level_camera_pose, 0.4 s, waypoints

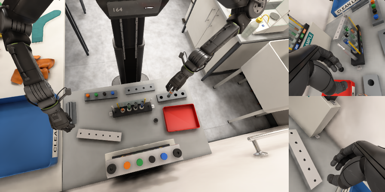R -298 636 101, 0 100 0, 37 0 -93, 16, tips 13 25 104, 20 54 105, 5 54 105, -8 34 56, -18 33 50. L 195 628 306, 0 100 -1, 74 1 67, 28, tips 12 -19 104, 20 -59 105, 5 -60 105, -8 -34 55, -18 -33 50. Base. Camera 829, 7 93 36, 100 -8 0
R426659275500600500537500407016t500500500i500500500m500500500r500500500l500500500 L549657327500600499574501567028t500500500i500500500m500500500r500500500l500500500 B500500500

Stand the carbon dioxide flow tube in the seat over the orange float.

R425659275500600500537500407016l501500499 L557666330500600500574500567028m500499500r500500499 B501500500
